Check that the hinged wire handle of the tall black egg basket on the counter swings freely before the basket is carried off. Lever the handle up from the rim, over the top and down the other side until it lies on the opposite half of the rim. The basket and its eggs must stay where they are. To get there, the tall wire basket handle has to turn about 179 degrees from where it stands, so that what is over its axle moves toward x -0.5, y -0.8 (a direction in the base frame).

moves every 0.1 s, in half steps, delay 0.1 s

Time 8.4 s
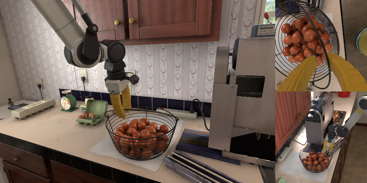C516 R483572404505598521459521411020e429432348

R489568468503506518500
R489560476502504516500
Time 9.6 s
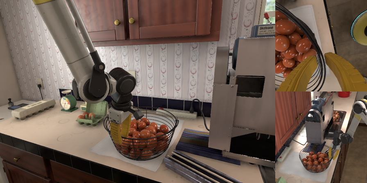C516 R480590397490596525452517414020e443446351

R499488496
R496476493
R496466493
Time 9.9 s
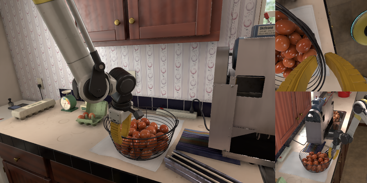C516 R480589397490596525452517414020e442444350

R496464493
R498458494
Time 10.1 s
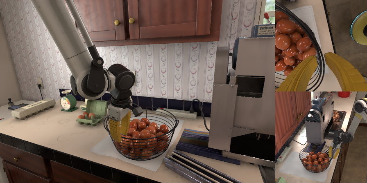C516 R480585396490596525452517414020e440441348

R496448493500500500540
R491436490500500500540
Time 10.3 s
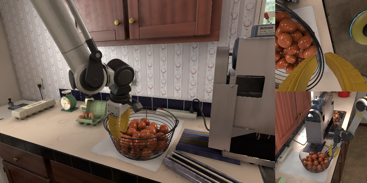C516 R479580395490596525452517414020e437437346

R487428489500500500540
R484420488500500500540
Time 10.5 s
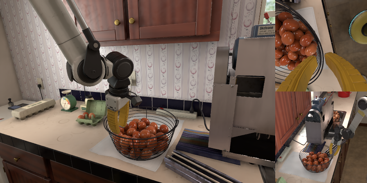C516 R478574394490596524452517414026e432432342

R484418488500500500540
R487430489500500500540
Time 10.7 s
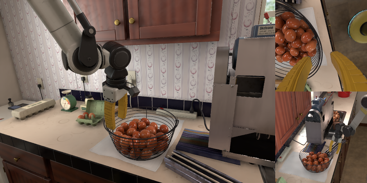C516 R477565393490597524452517414060e426426338

R490450492502500499540
R495474497502500499540
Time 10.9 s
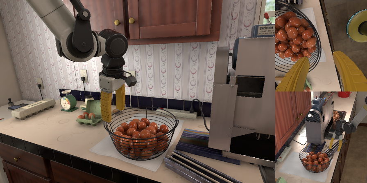C516 R475558392490597524452516414069e422423335

R500490500500500500530
hold
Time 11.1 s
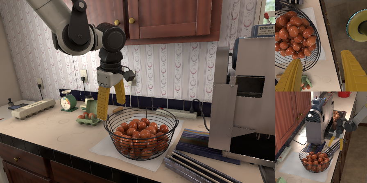C516 R475556391490596525452517414106e420422334

hold
hold
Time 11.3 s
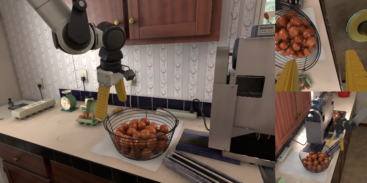C516 R475556391490597524452517414111e421422335

hold
hold
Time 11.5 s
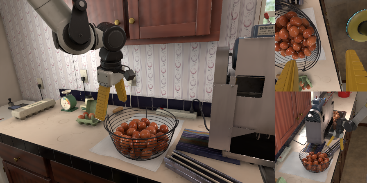C516 R475556391490597524452517414111e421422335

hold
hold
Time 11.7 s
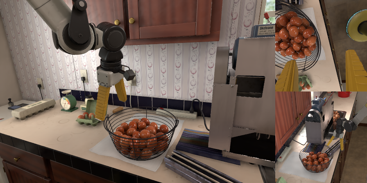C516 R475556391490597524452517414111e421422335

hold
hold
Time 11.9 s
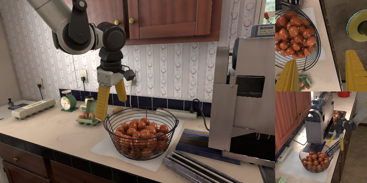C516 R475556391490597524452517414111e421422335

hold
hold
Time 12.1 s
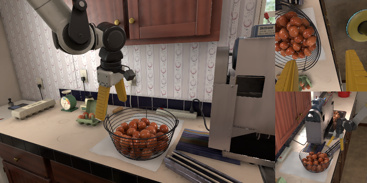C516 R475556391490597524452517414111e421422335

done
